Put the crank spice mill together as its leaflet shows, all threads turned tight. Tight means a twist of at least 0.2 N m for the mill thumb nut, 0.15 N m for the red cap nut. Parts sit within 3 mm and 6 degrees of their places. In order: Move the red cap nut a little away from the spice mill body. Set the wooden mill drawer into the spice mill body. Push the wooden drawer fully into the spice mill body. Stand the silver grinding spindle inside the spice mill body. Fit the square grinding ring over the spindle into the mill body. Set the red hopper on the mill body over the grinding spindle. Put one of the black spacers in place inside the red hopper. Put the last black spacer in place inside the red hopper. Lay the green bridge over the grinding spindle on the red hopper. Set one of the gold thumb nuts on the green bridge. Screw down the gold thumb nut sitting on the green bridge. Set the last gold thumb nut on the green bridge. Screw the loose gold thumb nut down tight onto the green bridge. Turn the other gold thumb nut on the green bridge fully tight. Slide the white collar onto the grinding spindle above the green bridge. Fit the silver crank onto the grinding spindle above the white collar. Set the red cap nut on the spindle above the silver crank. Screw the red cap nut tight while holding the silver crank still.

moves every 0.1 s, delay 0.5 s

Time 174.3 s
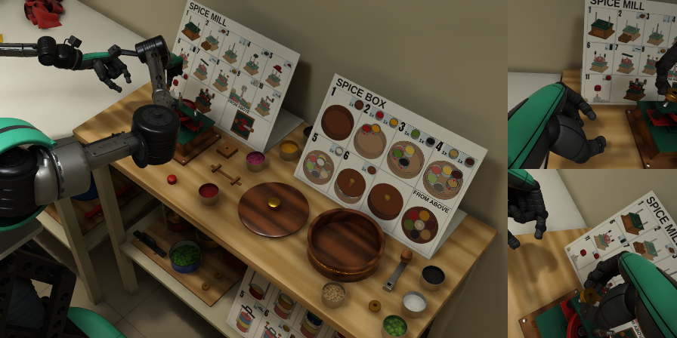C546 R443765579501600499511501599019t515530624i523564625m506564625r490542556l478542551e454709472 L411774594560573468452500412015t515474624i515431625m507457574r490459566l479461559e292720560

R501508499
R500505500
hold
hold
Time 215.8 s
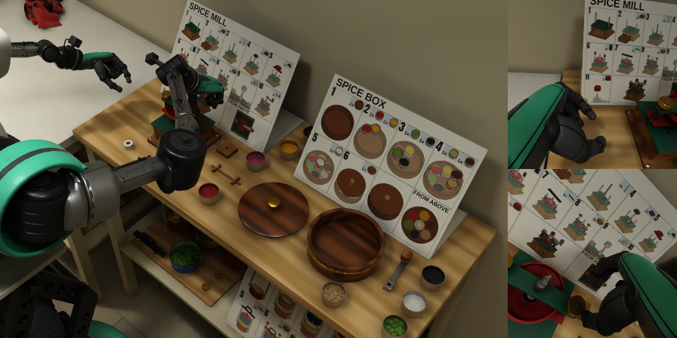C546 R469770562500600500566500575042t509519624i524575625m507576625r490540566l479539560e467714459 L411774594560573468452500412015t515474624i515431625m507457574r490459566l479461559e301714547

R510500510t504509500
R514499505t502510499
R516499500t499511499
R517500494t496510499
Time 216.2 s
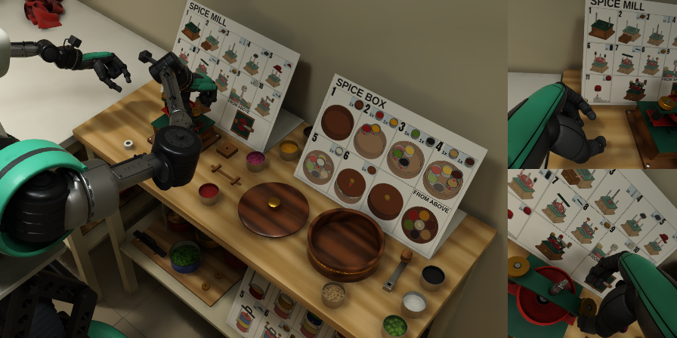C546 R466770565500600500566500575049t511512625i524575625m507576625r490540566l479539560e464714462 L411774594560573468452500412015t515474624i515431625m507457574r490459566l479461559e301714547

R515500489t493508499
R511501485t490503500
R503502483t489496500
R497502485t490492501
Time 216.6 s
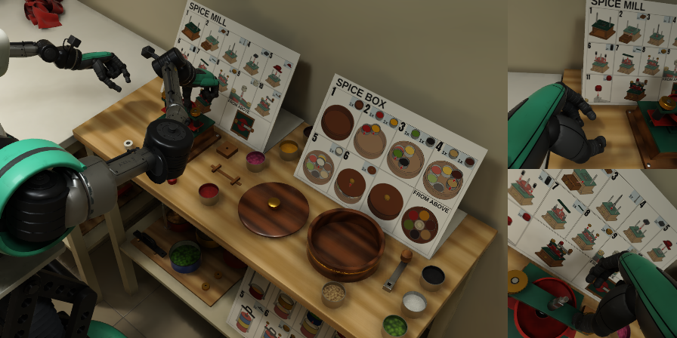C546 R468770569499600500566500575047t521513625i524575625m507576625r490540566l479539560e460713466 L410774594560573468452500412015t515474624i515431625m507457574r490459566l479461559e301714547

R490502488t493489501
R486501494t497488502
R485500499t500490501
R489499503t503493501
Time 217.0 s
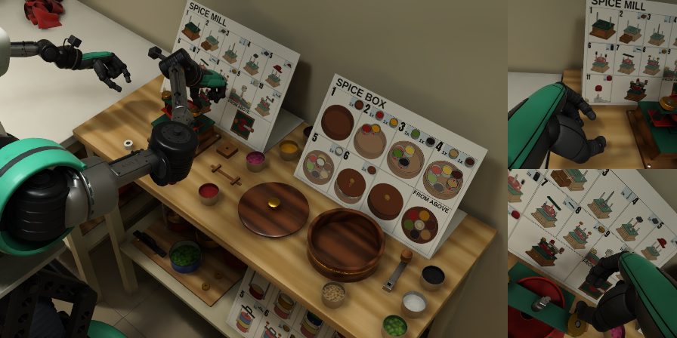C546 R472770567500600500566500575031t520529623i524575625m507576625r490540566l479539560e463713463 L411774594560573467452500412015t515474624i515431625m507457574r490459566l479461559e301714547

R494500502t505496500
Rt505501500
Rt504503500
Rt503504500
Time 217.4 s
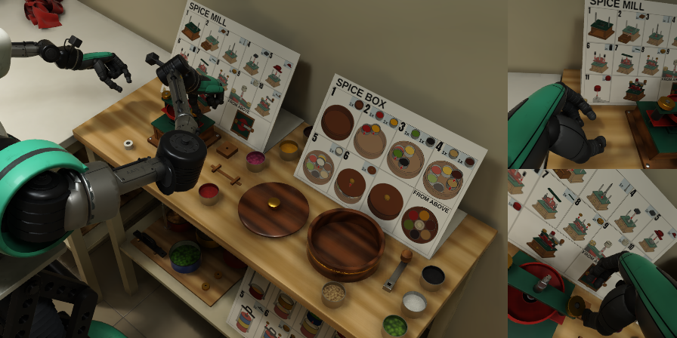C546 R469770562500600500566500575041t509519624i524575625m507576625r490540566l479539560e466715459 L411774594560573468452500412015t515474624i515431625m507457574r490459566l479461559e301714547

R500499501t503505500
R497499506t502505500
R495500511t502505500
R498500514t502507500e490494512
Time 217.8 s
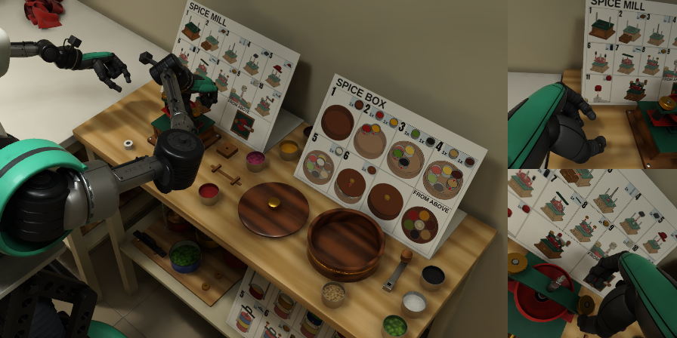C546 R467770563500600500566500575047t513514624i524575625m507576625r490540566l479539560e465715460 L411774594560573468452500412015t515474624i515431625m507457574r490459566l479461559e301714547

R503500514
R509499511t501509499
R513500507t500509499
R516500502t498509499
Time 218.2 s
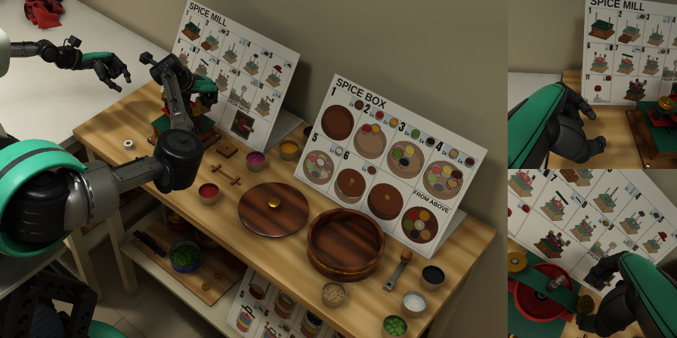C546 R466770564500600500566500575046t515514625i524575625m507576625r490540566l479539560e464715462 L411774594560573468452500412015t515474624i515431625m507457574r490459566l479461559e301714547

R516500497
R515500491t494503499
R511501487t492499500
R505501485t492495500
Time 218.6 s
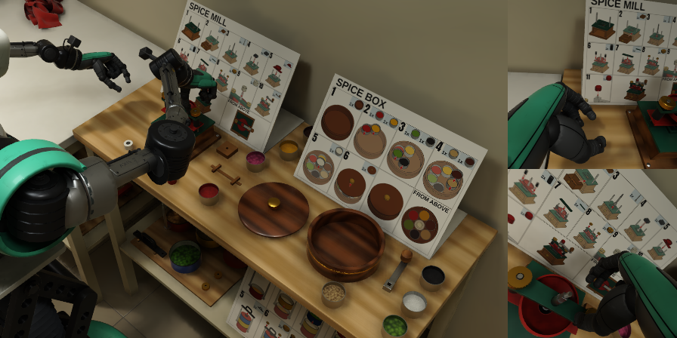C546 R467770569500600500566500575044t519517625i524575625m507576625r490540566l479539560e460713466 L410774594560573468452500412015t515474624i515431625m507457574r490459566l479461559e301714547

R498501485t493492501
R492501487t496489501
R487501491t498488502
R485501497t501489502
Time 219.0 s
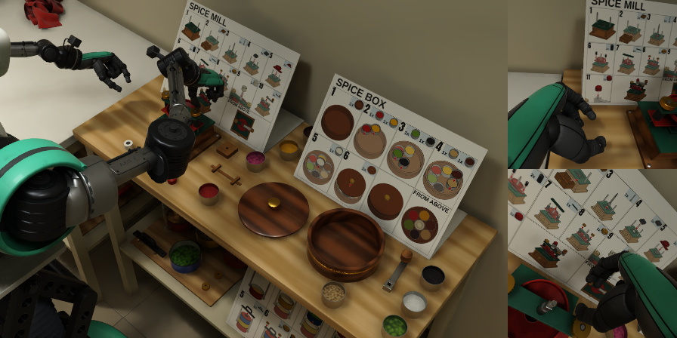C546 R472770568500600500566500575033t519528623i524575625m507576625r490540566l479539560e463713464 L411774594560573468452500412015t515474624i515431625m507457574r490459566l479461559e301714547

R485500502t503493501
R488500508t504496500
R492500511t505499500
R499500513t503503500
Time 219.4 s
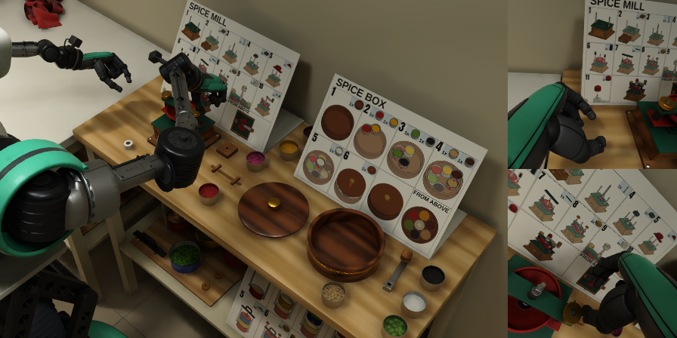C546 R472770563500600500566500575035t511526623i524575625m507576625r490540566l479539560e466714460 L411774594560573468452500412015t515474624i515431625m507457574r490459566l479461559e301714547

R503500513t503506500
R508500510t502507500
R512500507t501509499
R515500502t499510499
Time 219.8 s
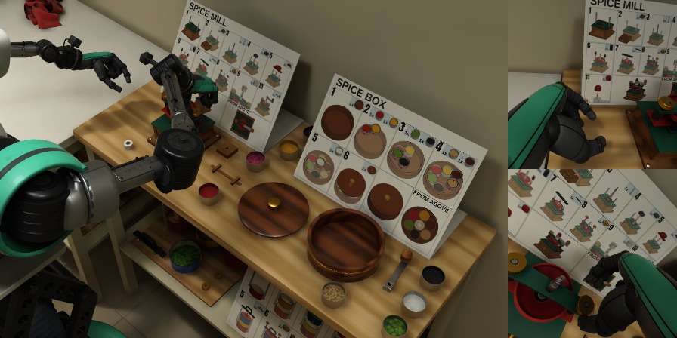C546 R466770564500600500566500575047t512513625i524575625m507576625r490540566l479539560e465714461 L411774594560573468452500412015t515474624i515431625m507457574r490459566l479461559e301714547

R516500497t496510499
R515500491t494508499
R513501486t490506499
R508501483t488501500e515499486
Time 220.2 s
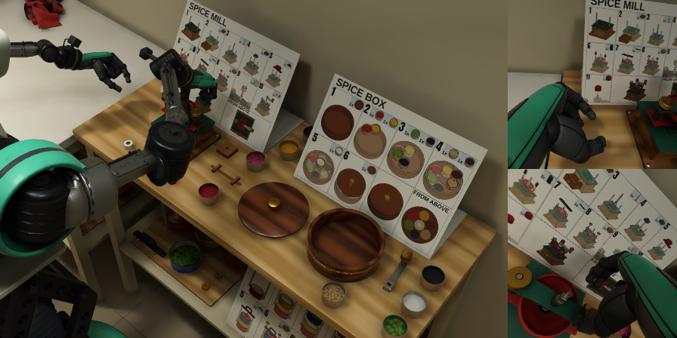C546 R467770569500600500566500575048t518512625i524575625m507576625r490540566l479539560e460713466 L410774594560573468452500412015t515474624i515431625m507457574r490459566l479461559e301714547

R500502483t489495501
R493501486t492491501
R488501491t497491501
R486500498t501492501
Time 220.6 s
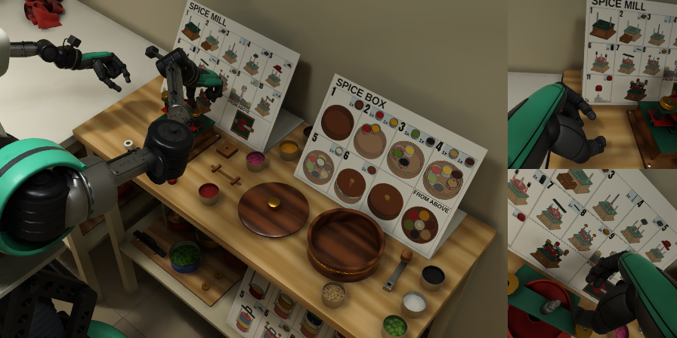C546 R471770569500600500566500575035t522526623i524575625m507576625r490540566l479539560e463714464 L410774594560573468452500412015t515474624i515431625m507457574r490459566l479461559e301714547

R486500503t504496501
R488500508t506498500
R491500511t508500500
R498499514t507503500
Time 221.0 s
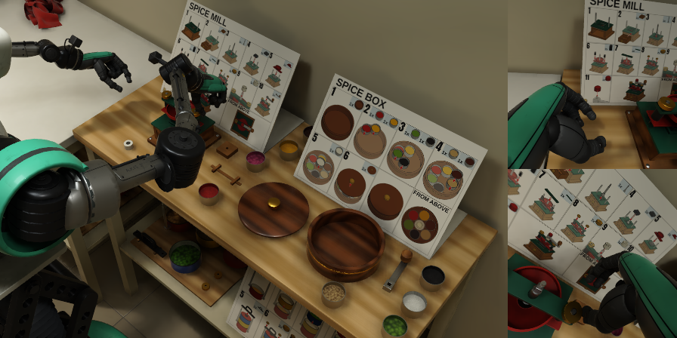C546 R472770563500600500566500575036t510525623i524575625m507576625r490540566l479539560e466713460 L411774594560573468452500412015t515474624i515431625m507457574r490459566l479461559e301714547

R503499514t506506500
R508499511t503507500
R512500507t500507500
R515500502t498507499
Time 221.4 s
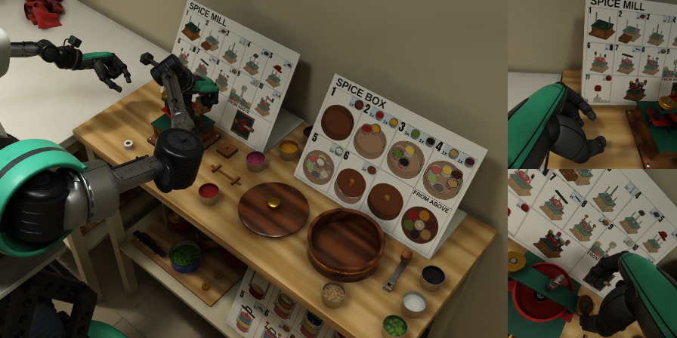C546 R466771564500600500566500575047t511514624i524575625m507576625r490540566l479539560e464714462 L411774594560573468452500412015t515474624i515431625m507457574r490459566l479461559e301714547

R515501497t497504499
R514500491t494504499
R511500487t491502500
R507500484t489498500
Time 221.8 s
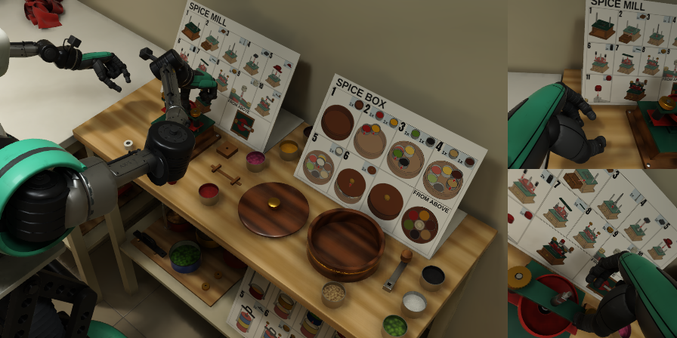C546 R467770569500600500566500575044t520516625i524575625m507576625r490540566l479539560e460713466 L410774594560573468452500412015t515474624i515431625m507457574r490459566l479461559e301714547

R502501482t486494501
R496503483t484489501
R489503487t487484502
R484501495t493481502e502499498
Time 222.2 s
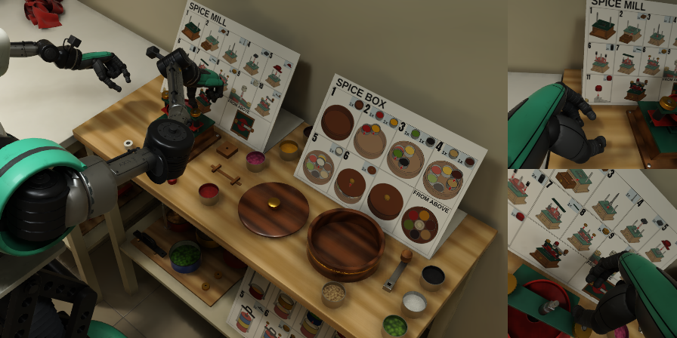C546 R470770569500600500566500575038t525523624i524575625m507576625r490540566l479539560e461713465 L410774594560573468452500412015t515474624i515431625m507457574r490459566l479461559e301714547

R485500501t499488501
R491500503t506499501
Rt508504500
R501500500
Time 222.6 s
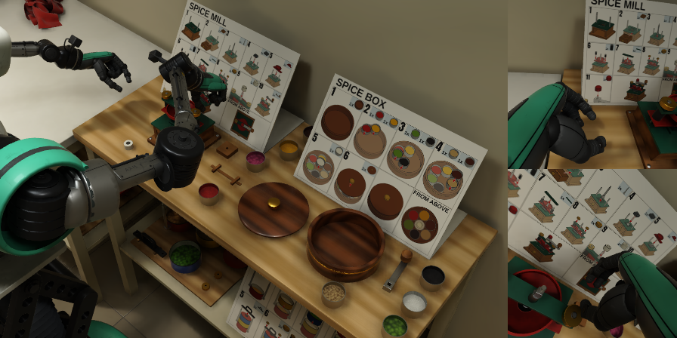C546 R472770564500600500567500574029t513531622i524575625m507576625r490540566l479539560e466714460 L411774594560573467452500412015t515474624i515431625m507457574r490459566l479461559e301714547

Rt504504500
R500499500t503505500
R498499503t503506500
R496500508
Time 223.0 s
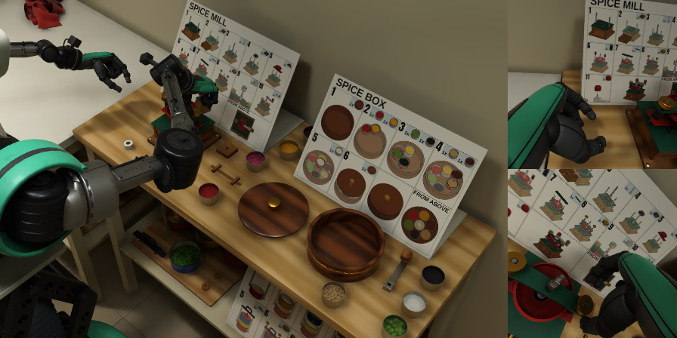C546 R467771563500600500566500575047t509513624i524575625m507576625r490540566l479539560e466714460 L411774594560573468452500412015t515474624i515431625m507457574r490459566l479461559e301714547

R497500512t503506499
R500499515t503508499
R506499514t503510499
R511500510
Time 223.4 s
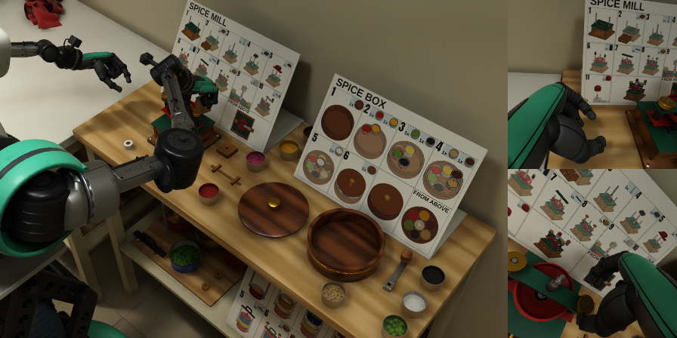C546 R467771563500600500566500575045t514515625i524575625m507576625r490540566l479539560e465714460 L411774594560573468452500412015t515474624i515431625m507457574r490459566l479461559e301714547

R514501504t498507499
R516500499t496505499
R515500493t494502500
R513500489t493499500
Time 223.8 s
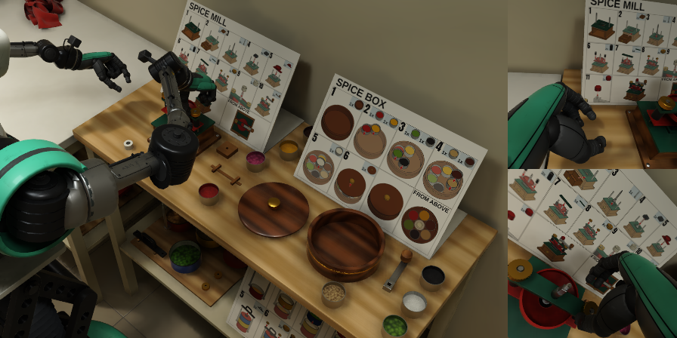C546 R465771566500600500566500575046t517514624i524575625m507576625r490540566l479539560e462714464 L411774594560573468452500412015t515474624i515431625m507457574r490459566l479461559e301714547

R507501486t493496501
R500501485t494493501
R494502486t496490502
R489501490t499490501
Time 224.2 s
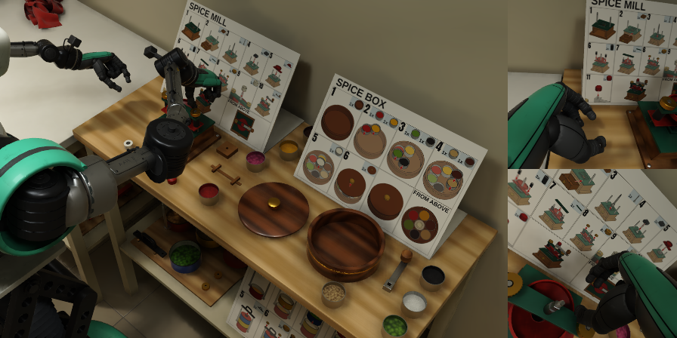C546 R470770569500600500566500575035t520525623i524575625m507576625r490540566l479539560e461713465 L411774594560573468452500412015t515474624i515431625m507457574r490459566l479461559e301714547

R487500495t501491501
R485499500t503493501
R488499503t504496500
Rt504499500
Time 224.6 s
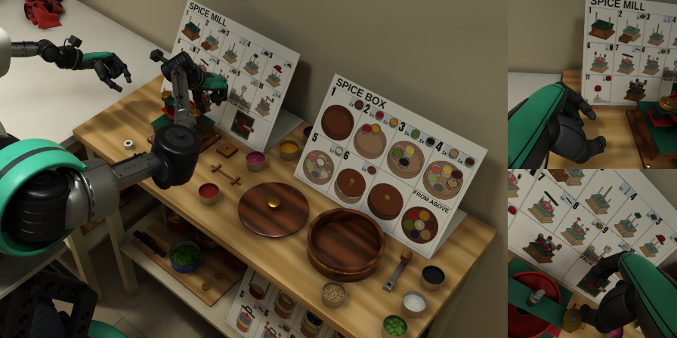C546 R473770564500600500566500575035t512525623i524575625m507576625r490540566l479539560e466714460 L411774594560573468452500412015t515474624i515431625m507457574r490459566l479461559e301714547

Rt504501500
Rt502503500
Rt502504500
Rt501505500
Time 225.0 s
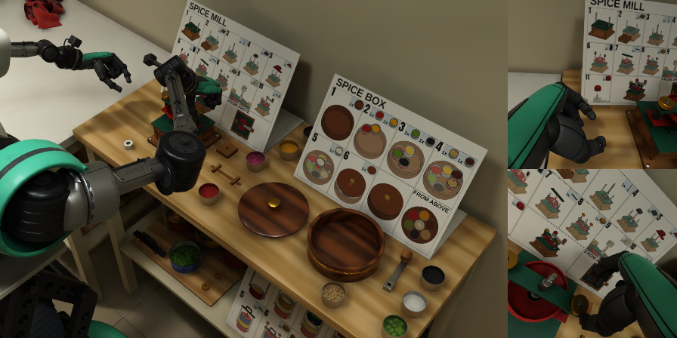C546 R468771563500600500566500575046t511514625i524575625m507576625r490540566l479539560e466715460 L411774594560573468452500412015t515474624i515431625m507457574r490459566l479461559e301714547

Rt501505500
R498500498t500502500i500499500m500499500
R495500494t500506499i499498500m500498500r500500499l500500499e505498496
R493500493500492500500t500512498i499495499m500495499r500500497l500500498
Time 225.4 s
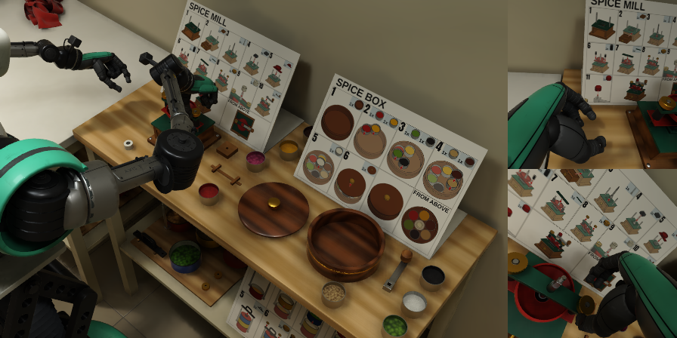C546 R467771563500600500566500575046t515514625i524575625m507576625r490540566l479539560e465715460 L411774594560573468452500412015t515474624i515431625m507457574r490459566l479461559e301714547

R495499495500478500500t501518497i499491499m499492498l501500497
R498499498500467500500t501516497i500491499m499492498r500500497
R500499500500463500500t499497501i501502501m500502501r500500502l500500502
R502499501501470500500t498493502i501505501m500504502r500500502l500500502
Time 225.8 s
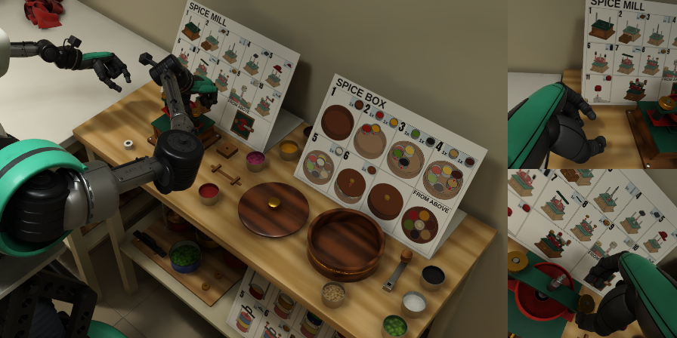C546 R466771562500600500566500575044t515516625i524575625m507575625r490540566l479539560e465715460 L411774594560573468452500412015t515474624i515431625m507457574r490459566l479461559e301714547

R503499502501483501500t497491502r500500502
Rt499496500r500500501l500500501
Rt500499500
Rt500501499
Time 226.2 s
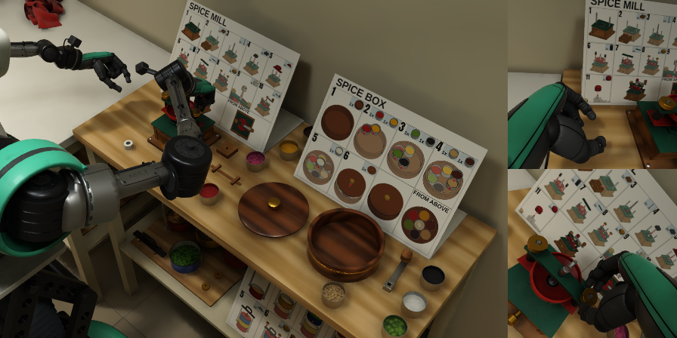C546 R464771561500600500540500592022t517529623i523566624m506567623r490540563l479539557e470715455 L411774594560573468452500412015t515474624i515431625m507457574r490459566l479461559e301714547

Rt500501500
hold
R500500499
hold
